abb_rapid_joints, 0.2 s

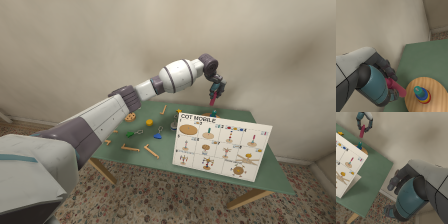R joints 74 84 -28 120 86 -70 12, 617 -408 362, 0 0 -100, 92 39 0, 38, tips 21 29 153, 34 87 154, 9 87 154. L joints 97 30 -58 79 58 -69 11, 922 89 222, 1 0 -100, -87 50 -1, 19, tips 21 -38 153, 33 -77 154, 9 -77 154. Torso joints 408. Base. Head 30 42. Camera 218 42 646, 64 37 -67, 50 -87 0
T_ROB_R: MoveAbsJ [73.5,83.6,-28.5,120.3,86.5,-69.5,12.4], vmax, fine, tool0;
T_ROB_R: g_MoveTo 38.0;
T_ROB_R: Set_thumb [21.0,28.6,153.1];
T_ROB_R: Set_index [33.7,87.0,154.4];
T_ROB_R: Set_middle [8.8,87.2,154.2];
T_ROB_L: MoveAbsJ [96.8,29.5,-57.8,79.3,58.4,-68.7,11.4], vmax, fine, tool0;
T_ROB_L: g_MoveTo 18.6;
T_ROB_L: Set_thumb [21.5,-38.0,152.7];
T_ROB_L: Set_index [33.3,-77.0,154.4];
T_ROB_L: Set_middle [8.8,-76.9,154.0];
Set_torso [408.3];
Set_base [0.0,0.0,0.0];
Set_head [30.0,42.1];

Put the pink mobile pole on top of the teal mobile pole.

T_ROB_R: MoveAbsJ [73.5,83.7,-28.5,120.3,86.5,-69.5,12.4], vmax, fine, tool0;
T_ROB_R: Set_thumb [21.2,28.6,153.1];
T_ROB_R: Set_middle [9.5,87.1,154.0];
T_ROB_L: MoveAbsJ [96.5,29.2,-57.9,80.5,57.8,-69.1,12.8], vmax, fine, tool0;
T_ROB_L: g_MoveTo 3.6;
T_ROB_L: Set_thumb [22.5,-52.3,148.6];
T_ROB_L: Set_index [31.8,-68.2,151.6];
T_ROB_L: Set_middle [8.6,-70.2,151.3];
Set_base [0.0,-0.1,0.0];
